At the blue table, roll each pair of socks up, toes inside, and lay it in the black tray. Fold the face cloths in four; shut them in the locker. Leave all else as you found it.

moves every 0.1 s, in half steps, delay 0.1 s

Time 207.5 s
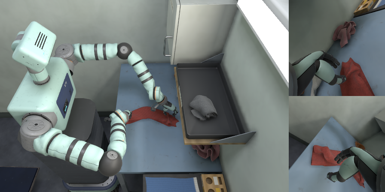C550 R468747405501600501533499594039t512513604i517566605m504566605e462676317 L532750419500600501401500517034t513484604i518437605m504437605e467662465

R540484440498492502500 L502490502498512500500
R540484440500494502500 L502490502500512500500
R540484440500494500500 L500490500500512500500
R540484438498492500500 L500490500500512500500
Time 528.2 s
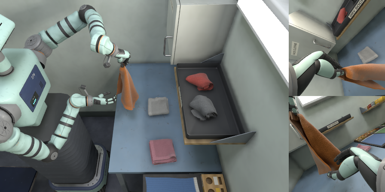C550 R447713430560527576579500438031t513517605i518561605m503561605e374725348 L470662438490596525407500463000t515469605i518457606m503459604e423621488

hold
hold
R507500507e520494502
R516504518e540488506
R518506520e544484506
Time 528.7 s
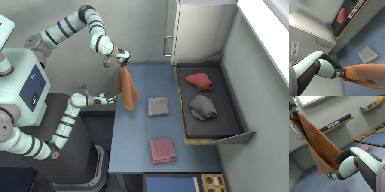C550 R448714432560527576579499438031t513517605i518561605m503561605e376725348 L469662438490596525407500463000t515469605i518457606m503459604e423621488

R518504520e544484506
R518504520e543482508
R518504518e541482508
R518504518e539480510
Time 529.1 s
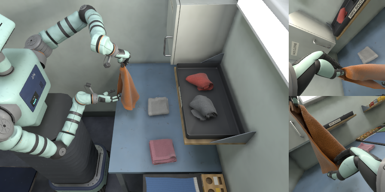C550 R453715436560527575578499438031t513517605i518561605m503561605e385721349 L470662438490596525407500463000t515469605i518457606m503459604e423621488

R516504518
R509500511
hold
hold
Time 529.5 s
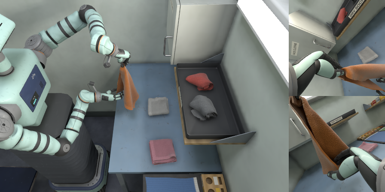C550 R456717440560527575579499438031t513517605i518561605m503561605e391718352 L470662438490596525407500463000t515469605i518457606m503459604e423621488

hold
hold
hold
R498498498
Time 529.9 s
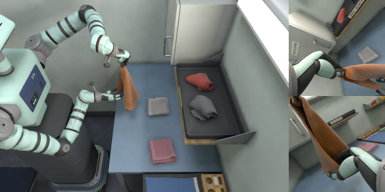C550 R456717440560527576579500438031t513517605i518561605m503561605e391718352 L469662438490596525407500463000t515469605i518457606m503459604e423621488

R498498496
hold
hold
hold
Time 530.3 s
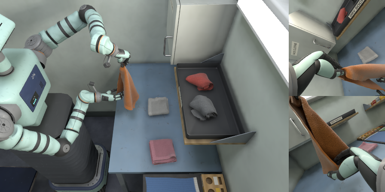C550 R456717439560527576579500438031t513517605i518561605m503561605e391718352 L470662438490596525407500463000t515469605i518457606m503459604e423621488

Rt500504499i500498500m500498500
Rt500507499i500495500m500495500
Rt500506500
Ri500495500m500495500
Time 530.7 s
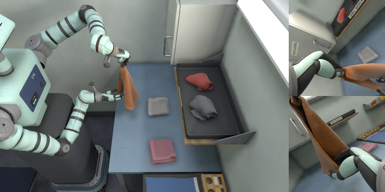C550 R456717439560527576579500438024t513521604i518559605m504558605e391718352 L470662438490596525407500463000t515469605i518457606m503459604e423621488

Rt500503500i500495500m500495500
Rt500504500i500495500m500495500
Rt500505500i500495500m500495500
Ri500495500m500495500
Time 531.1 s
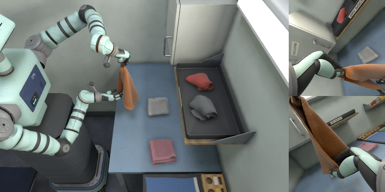C550 R456717439560527576579500438014t513525605i518553605m504552605e391718352 L469662438490596525407500463000t515469605i518457606m503459604e423621488

Rt500505500i500495500m500495500
Rt500505500i500495500m500495500
Rt500505500i500495500m500495500
Rt500505500i500494500m500495500
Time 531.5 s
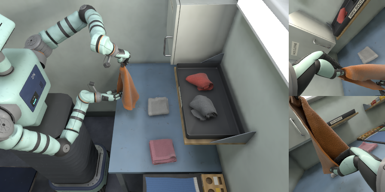C550 R456717439560527576579500438003t513531605i518547606m504547605e391718352 L470662438490596525407500463000t515469605i518457606m503459604e423621488

Rt499505500i500494500m500495500
Rt499507500i500493499m500495500
Ri500493498m500494499
Rt500511496i499492497m500496498
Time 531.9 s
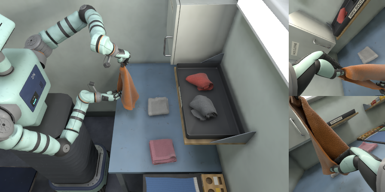C550 R456717439560527576579500438000t513531606i518544606m503543607e391718352 L470662438490596525407500463000t515469605i518457606m503459604e423621488

Rt502525491i498485493m501490495
Rt503534485i497479489m501487493
Rt504536484i497478488
Ri497478489
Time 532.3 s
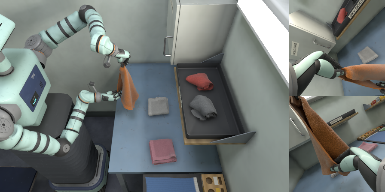C550 R456717439560527576579500438000t513533606i518543606m504543607e391718352 L470662438490596525407500463000t515469605i518457606m503459604e423621488

Rt503534484
hold
hold
hold
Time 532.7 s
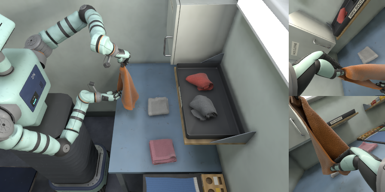C550 R456717439560527576579500438000t513533606i518543606m505543607e391718352 L470662438490596525407500463000t515469605i518457606m503459604e423621488

hold
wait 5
R496488484496496502500e495504485 L498496498498496500500
R493478467490490503500e491510469 L498496498494490501500
R491476463489488505500 L496496496492488503500
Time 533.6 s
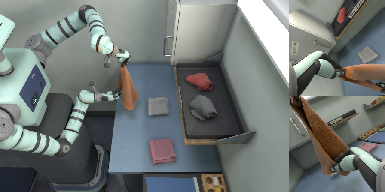C550 R456716438558529576579499439000t513533606i518543606m505543607e390719350 L470662438490596524408500462000t515469605i518457606m503459604e423621488

R494476461489488505500 L496496496492490503500
R493476463490488503500 L498496498492490501500
R493476463490488503500 L498496498492490501500
R493476465487488505500 L498496498492490501500
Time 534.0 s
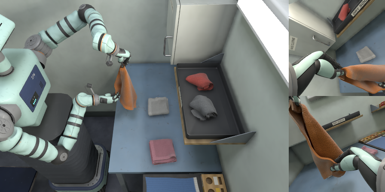C550 R454712430550537578585497447000t513533606i518543606m505543607e390720342 L469662438486598517411495454000t515469605i518457606m503459604e423620488

R493476465487488505500e518488460 L498496498492490503500
R493476463490488503500 L498496498492490503500
R493476463489488505500 L498496498492490501500
R493478465489488505500 L498496498492490501500
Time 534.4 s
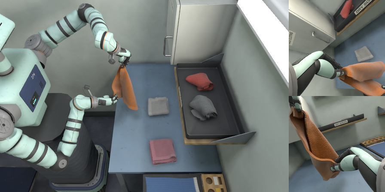C550 R453707422541546579589496456000t513533606i518543606m505543607e393718333 L470662437483598510415490448000t515469605i518457606m503459604e423619488

R493476465488488503500 L498498500492490503500e502508502
R497476464484488502500e525478464 L494504497490488503500
R503478464480488500500 L493510493488488501500
R507478465478490500500 L493512491486488501500
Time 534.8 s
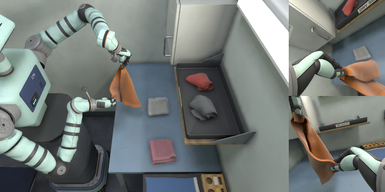C550 R452703414533555577593494464000t513533606i518543606m505543607e397715325 L469662437481598501420485442000t515469605i518457606m503459604e423620488

R505478464476490500500 L493512491486488503500
R505478464476490498500 L493512493486488503500
R505478464478490498500e529466469 L493512493486488501500
R505478464478488500500 L491512491486488501500
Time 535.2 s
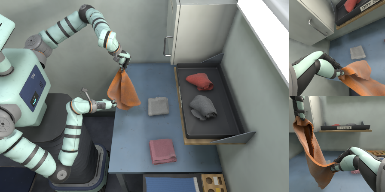C550 R453699406527568568596488474000t513534606i518543606m505543607e402709319 L468666435480597489426478437000t515469605i518457606m503459604e423622490

R505478464476488500500 L491512491486488503500
R505478464476490500500 L493510493486488503500
R505478464476490500500 L493510493486488503500
R505478466476490498500 L493512491486488503500
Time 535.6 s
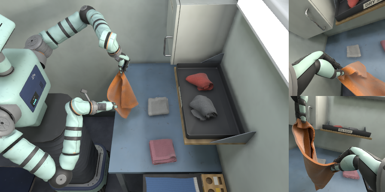C550 R455695398523579557597484484000t513534606i518543606m505543607e408701312 L467669432480595477432470433000t515469605i518457606m503459604e422624492

R505478466478490498500 L491514491486488501500
R505480468478490496500 L491516491486488501500
R507482469479492492500 L489518491486490501500
R507484471479492490500 L489518489488490501500
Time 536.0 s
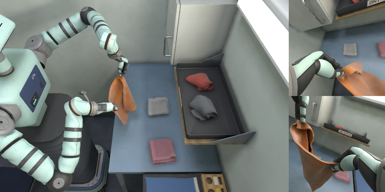C550 R456691390520587544598480495000t513534606i518543606m505543607e411693307 L466673430482592465439461431000t515469605i518457606m503459604e422627494

R507484473479492490500 L489520489488490501500
R507484473479492490500 L487520489486492499500e501530512
R507482471479492490500 L489520489486492499500
R507482471479490490500 L489520489486490501500
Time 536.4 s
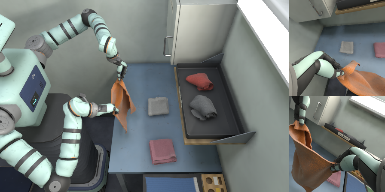C550 R459689383525592531596472505000t513534606i518543606m505543607e412688302 L464678427485588455444455431000t515469605i518457606m503459604e422631497

R507484473481490490500 L487520489486490501500
R507484473481492490500 L487520489488492501500
R505484472481494492500 L491518489488492501500
R502488482488496495500 L493510493492494499500
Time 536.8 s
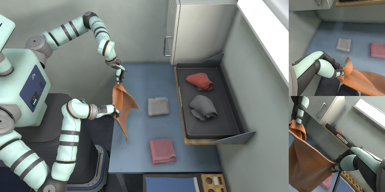C550 R461686376530593519593467516000t513534606i518543606m505543607e412682296 L462683425488583445449448432000t515469605i518457606m503459604e421636499

R500494496496498498500 L496502500
hold
hold
hold
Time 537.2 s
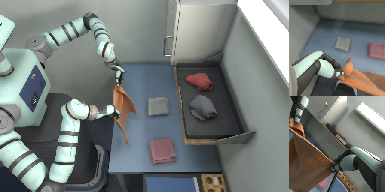C550 R462685374532594514592465520000t513534606i518543606m505543607e412680295 L461684424490581442451445432000t515469605i518457606m503459604e421637500

hold
hold
R496498502
hold
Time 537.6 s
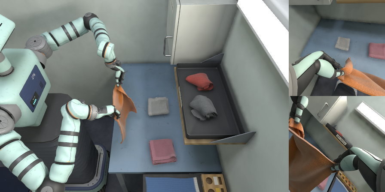C550 R462685374532594514592465520000t513534606i518543606m505543607e412680295 L461684424490581442451445432000t515469605i518457606m503459604e421637500

hold
hold
hold
hold
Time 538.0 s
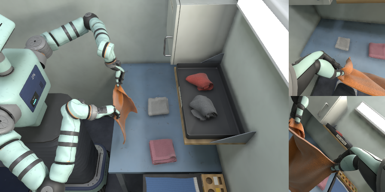C550 R461685374532594514592465520000t513534606i518543606m505543607e412680295 L461684424490581442451445432000t515469605i518457606m503459604e421637500

hold
hold
hold
hold
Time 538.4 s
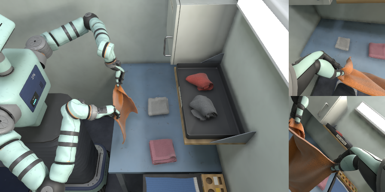C550 R461685374532594514592465520000t513534606i518543606m505543607e412680295 L461684424490581442451445432000t515469605i518457606m503459604e421637500

hold
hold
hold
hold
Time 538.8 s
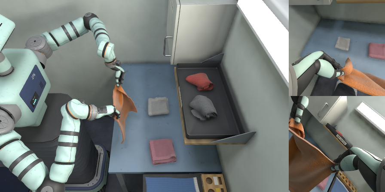C550 R462685374532594514592465520000t513534606i518543606m505543607e412680295 L461684424490581442451445432000t515469605i518457606m503459604e421637500

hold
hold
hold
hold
